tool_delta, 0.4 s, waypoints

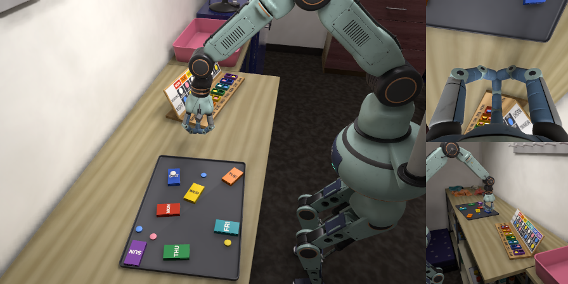R -51 661 843, -8 100 -5, -87 -5 49, 0, tips 0 -8 133, 7 4 134, -7 3 134. Base. Camera 741, 0 64 77, 100 0 0

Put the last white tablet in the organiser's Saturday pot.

R544500484500500500527t500487500i512507499m488507499 B500500500
